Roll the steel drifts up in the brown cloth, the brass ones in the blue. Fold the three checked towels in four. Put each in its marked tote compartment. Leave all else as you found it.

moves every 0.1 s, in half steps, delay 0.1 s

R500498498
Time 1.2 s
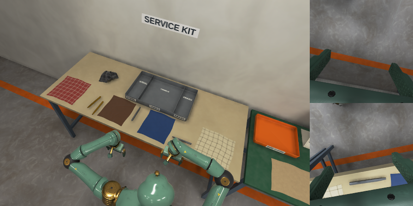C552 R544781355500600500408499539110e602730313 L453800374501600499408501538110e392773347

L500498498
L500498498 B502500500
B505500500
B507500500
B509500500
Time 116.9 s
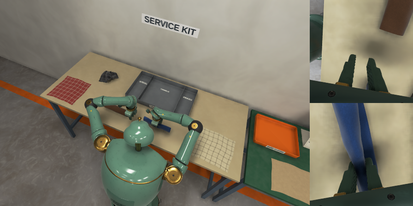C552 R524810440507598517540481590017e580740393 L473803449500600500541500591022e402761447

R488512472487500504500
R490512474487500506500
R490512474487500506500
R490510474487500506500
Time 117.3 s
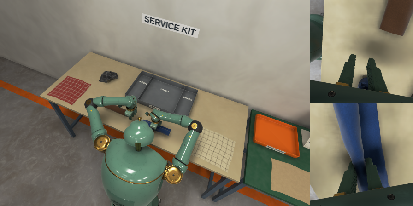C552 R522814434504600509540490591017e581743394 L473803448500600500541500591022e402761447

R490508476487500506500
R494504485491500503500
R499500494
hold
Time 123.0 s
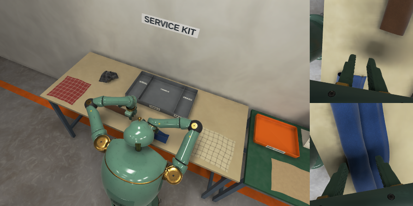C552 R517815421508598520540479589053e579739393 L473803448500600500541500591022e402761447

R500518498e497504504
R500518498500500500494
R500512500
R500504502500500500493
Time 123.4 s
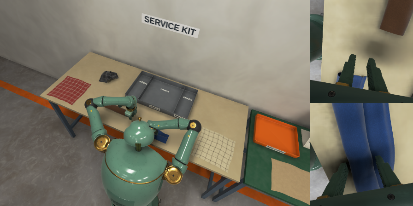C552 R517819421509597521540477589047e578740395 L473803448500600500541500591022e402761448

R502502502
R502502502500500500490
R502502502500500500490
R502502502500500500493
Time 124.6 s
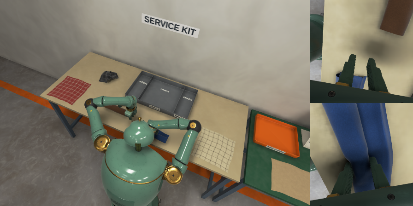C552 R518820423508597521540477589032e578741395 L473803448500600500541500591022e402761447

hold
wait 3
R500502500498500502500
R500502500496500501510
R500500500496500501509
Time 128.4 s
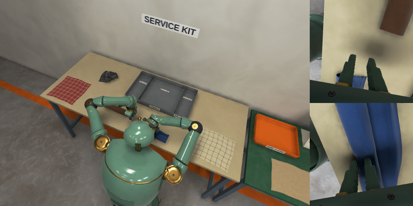C552 R517817420500600500540500591013e581744395 L473803448500600500541500591022e402761447

R506504513
R508502515
R508504515
R506502515
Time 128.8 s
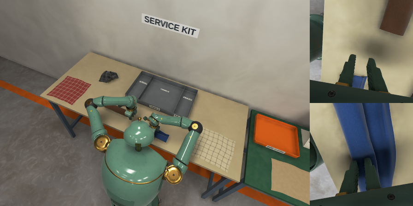C552 R518817423500600500540500591014e581744395 L473803448500600500541500591022e402761447

R506502515
R508504515
R508502515
R507502517
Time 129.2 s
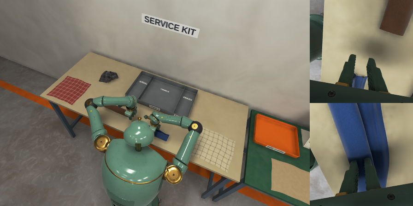C552 R519817426500600500540500591014e581745395 L473803448500600500541500591022e402761447

R506502515
R505502509
hold
hold
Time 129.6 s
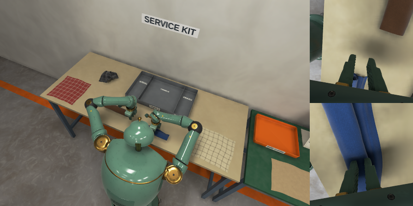C552 R520817429500600500540500591014e581745395 L473803448500600500541500591022e402761447

hold
R503504507
R504504513
R506502515
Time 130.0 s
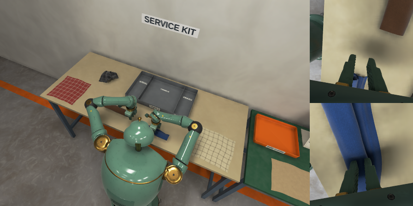C552 R521817430500600500540500591014e581745395 L473803448500600500541500591022e402761448

R506502515
R506502515
R506502515
R506502515
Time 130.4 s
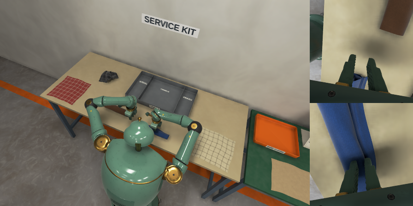C552 R522817433500600500540500591014e581746396 L473803448500600500541500591022e402761447

R506502515
R506502513
R506500513
R506498513
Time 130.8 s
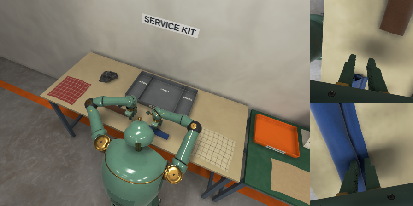C552 R523817436500600500540500591014e580746396 L473803448500600500541500591022e402761447

R506498513
R506498515
R504498513
R503492509
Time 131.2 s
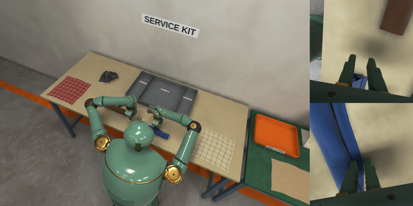C552 R524817440500600500540500591014e580747397 L473803448500600500541500591022e402761447

R503484505
R501480504
R502478502
R502470498
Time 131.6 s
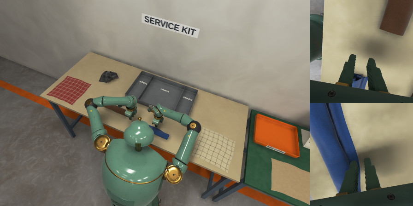C552 R525815441500600500540500591014e579746396 L473803448500600500541500591022e402761447

R503460492
R504454488
R502458488
R501472494
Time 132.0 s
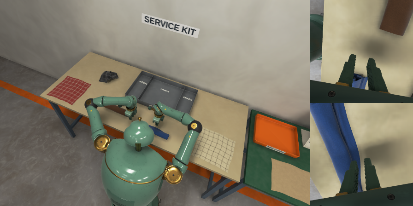C552 R526807440500600500540500591014e580741394 L473803448500600500541500591022e402761447

hold
hold
hold
R486518472
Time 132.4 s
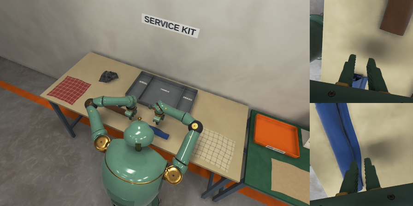C552 R526803439500600500540500591014e580739393 L473803448500600500541500591022e402761448

R472538445
R468546434
R469544438
R480534458
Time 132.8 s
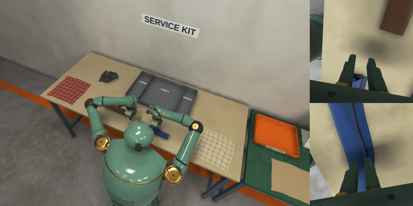C552 R521810430500600500540500591014e581742394 L473803448500600500541500591022e402761448

R491526480
R497516493
R498510498
R500506498
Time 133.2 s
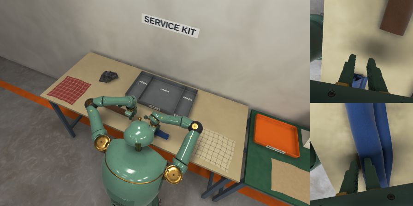C552 R518816425500600500540500591014e581744395 L473803448500600500541500591022e402761448

R500504500
R503504507
R506504513
R508504515
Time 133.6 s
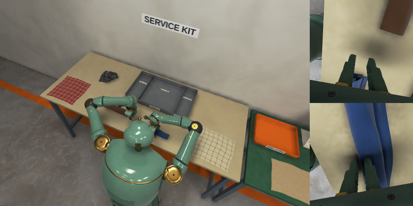C552 R519817425500600500540500591013e581745395 L473803448500600500541500591022e402761447

R509504518
R509504518
R507504517
R507504517
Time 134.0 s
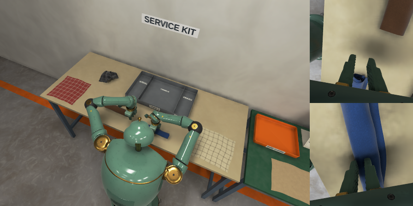C552 R520817429500600500540500591013e581745395 L473803448500600500541500591022e402761448

R507504519
R507504519
R507504517
R509504518
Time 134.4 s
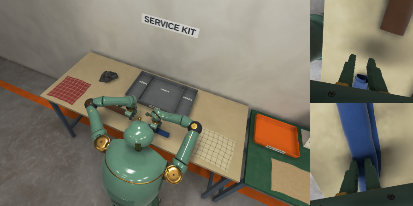C552 R521817432500600500540500591014e581746396 L473803448500600500541500591022e402761447

R509504520
R509504520
R507504517
R507504517
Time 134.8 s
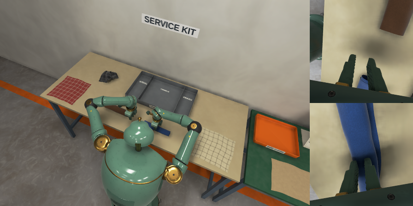C552 R523817436500600500540500591014e581746396 L473803448500600500541500591022e402761447

R507504519
R509504520
R507504517
R506496513
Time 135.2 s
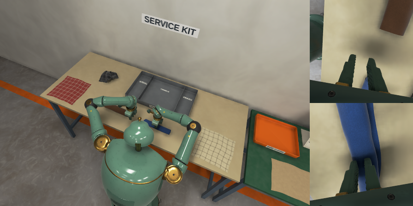C552 R524817440500600500540500591014e580747397 L473803448500600500541500591022e402761447

R505488509
R503482505
R502476500
R510462489
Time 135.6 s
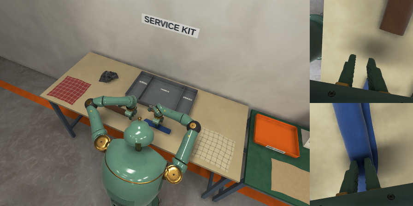C552 R525815442500600500540500591014e579746397 L473803448500600500541500591022e402761448

R518450478
R520442473
R519446473
R511466481
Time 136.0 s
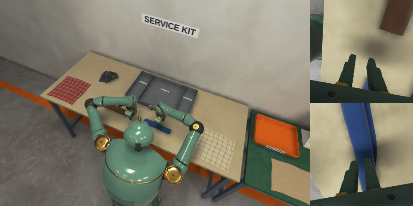C552 R529805438500600500540500591014e583740392 L473803448500600500541500591022e402761448

hold
hold
hold
B500499500
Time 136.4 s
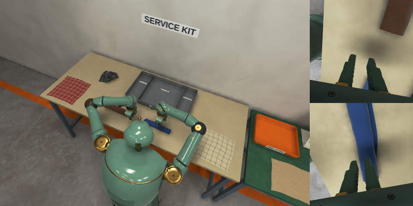C552 R530801436500600500540500592014e584738390 L473803448500600500541500591022e402761447

B500495500
B500488500
B501479500
B501470500
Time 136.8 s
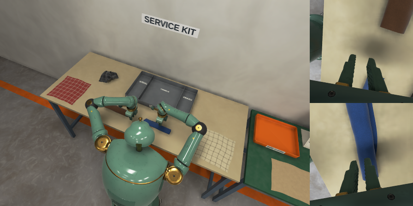C552 R532801435500600500540500592014e586738389 L475803448500600500541500591022e404761447

B501463500
B501455500
B501449500
B501443500
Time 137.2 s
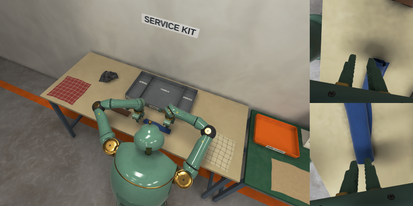C552 R547801430500600500540500591014e601738383 L490803442500600500541500591022e419761441

B502438500
B502434500
B502431500
B502430500
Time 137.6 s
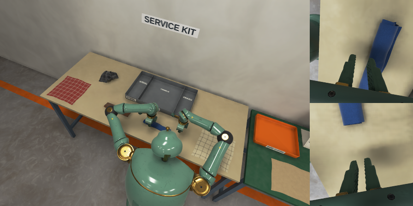C552 R572801420500600500540500591014e626738374 L515803433500600500541500591022e444761432

B502431500
B502432500
B501434500
B501436500
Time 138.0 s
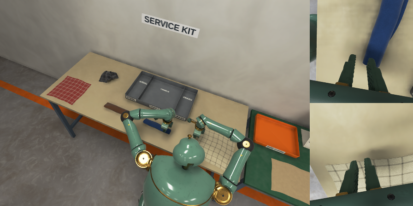C552 R600801410500600500540500591014e654738363 L543803422500600500541500591022e472761421

B502441500
B502446500
B501452500
B501460500
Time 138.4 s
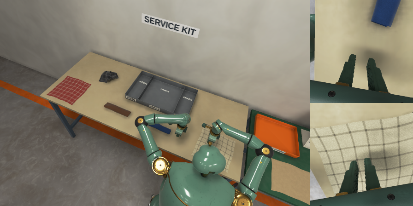C552 R625801400500600500540500591014e679738354 L568803413500600500541500591022e497761412

B501468500
B501475500
B500484500
hold
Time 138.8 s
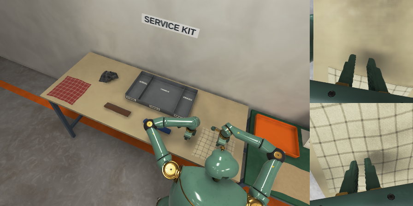C552 R639801395500600500540500592014e693738349 L582803408500600500541500591022e510761407

hold
hold
hold
hold
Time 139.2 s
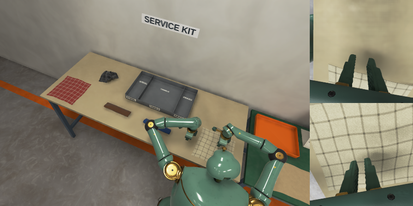C552 R640801395500600500540500592014e694738348 L583803407500600500541500591022e512761406

hold
hold
hold
hold
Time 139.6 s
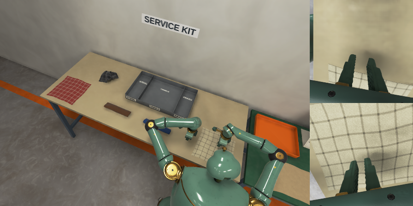C552 R640801395500600500540500591014e694738348 L583803407500600500541500591022e512761406

R531482509504502499503 L531498521
R559466522511504496505 L564498545
R575460526513504496500 L579500551500502500500
R573460526513502496500 L577500553500502500503
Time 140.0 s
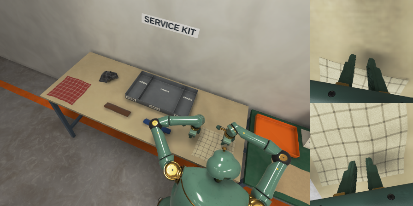C552 R648796398502600505542495591019e697736345 L592803413500600500541500591022e518761409

R571460525513504496500 L575498552
R571460525513504494505 L575498552502502498500
R571460523511504494500 L577498553
R571460523511504496503 L577498553502502500500
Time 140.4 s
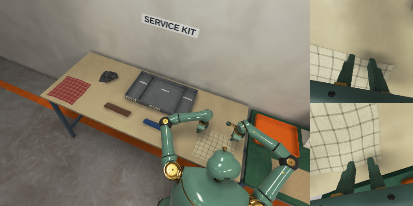C552 R664788403505599514544485589024e703733338 L608803425500600499543501590025e536762413

R571460525513504496500 L577500553
R567462523513504494500 L571500550
R541476512 L544498529
R512490504502500498500 L513498508
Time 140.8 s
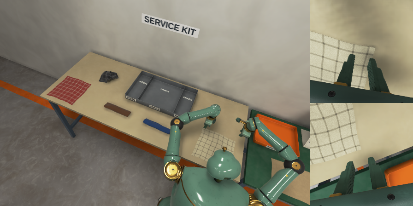C552 R679780408509597522546477586027e706732332 L624803435499600499543501590025e556762412

R498496500
hold
R502498498500500498500 L498494500502500498500
R511490494496500489500 L486476502511496494500
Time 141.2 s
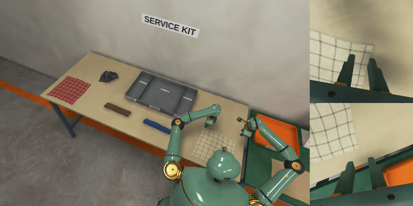C552 R679780409509597522546476586027e706731332 L624803436500600500543500590025e557763412

R520478487491502478500 L469456503520490487500
R523472485490502474500 L459446502527488486500e431488503
R527472486488502474500 L459446502527488486500e433486500
R528474486488502474500 L461446504525488486500e438484496
